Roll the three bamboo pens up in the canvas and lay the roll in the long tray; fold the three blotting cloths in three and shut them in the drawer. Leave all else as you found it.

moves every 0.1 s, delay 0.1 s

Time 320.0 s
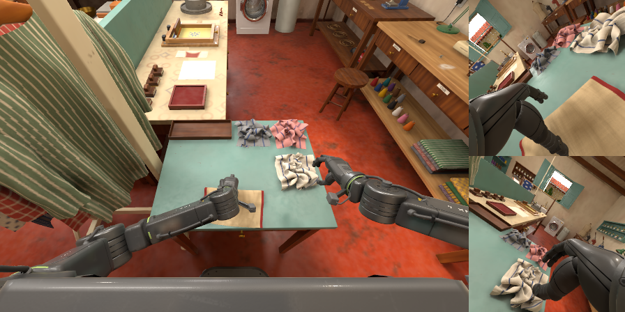C555 R567625323483594530500469595040t512513604i520565605m505565605r492534556l482533550e630563244 L501662323500600506491506401081t512508604i520413605m506414605r492466555l482467550e428618268 E500554

R499499499
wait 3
L498500499
R498500498
hold
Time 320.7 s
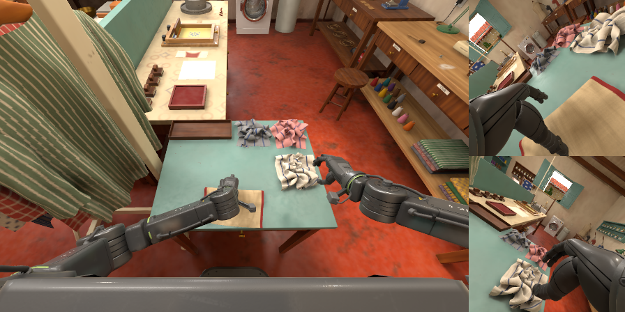C555 R568625324483594530500469595040t512513604i520565605m505565605r492534556l482533550e630563244 L501662323500600506491506401081t512508604i520413605m506414605r492466555l482467550e428618268 E500554

hold
hold
L499500499
L499502499
L499504499
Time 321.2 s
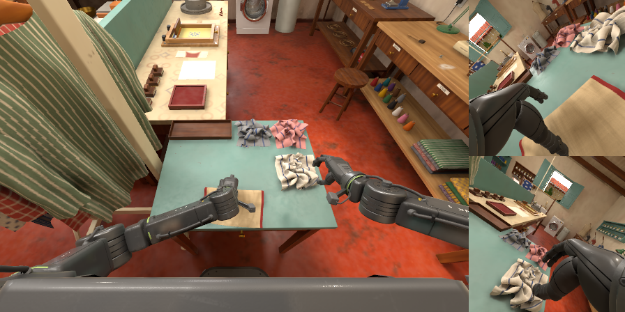C555 R567625323483594530500469595040t512513604i520565605m505565605r492534556l482533550e630563244 L501662323500600506491506401081t512508604i520413605m506414605r492466555l482467550e428618268 E500554

L499506499
L499507499
L499507499
L499507499
